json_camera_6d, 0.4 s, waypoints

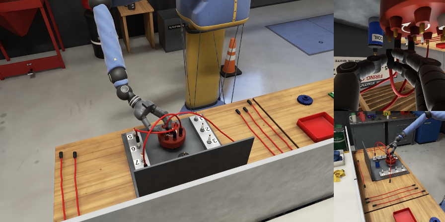R -8 83 1155, 74 66 -14, 61 -57 55, 6, tips 0 -14 175, 15 13 177, -15 15 178. Base. Camera 1003, -4 -74 -67
{"arm": {"position": [-0.008, 0.083, 1.155], "rotation": [-0.275, 0.493, 0.826, 0.612, -0.572, 0.546], "gripper": 0.006, "thumb": [0.000, -0.014, 0.175], "index": [0.015, 0.013, 0.177], "middle": [-0.015, 0.015, 0.178]}, "base": [0.000, 0.000, 0.000]}

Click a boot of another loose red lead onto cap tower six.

{"arm": {"position": [-0.010, 0.097, 1.167], "rotation": [-0.279, 0.428, 0.860, 0.630, -0.594, 0.500], "gripper": 0.000, "thumb": [0.000, 0.018, 0.156], "index": [0.015, -0.010, 0.166], "middle": [-0.015, -0.015, 0.162]}, "base": [0.000, 0.000, 0.000]}
